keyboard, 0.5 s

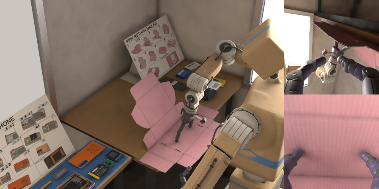R 200 1318 1583, -14 99 9, -56 0 -83, 111, tips 0 -63 146, 0 64 147. L 222 1311 1328, 16 -11 98, -96 20 18, 20, tips 0 19 146, 0 -18 146. Base. Camera 2135, 0 57 82, 100 0 0

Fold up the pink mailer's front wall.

R> f1 w1 k2 l2 x15 index 0 -1 0 L> d45 f54 w111 i8 q7 j8
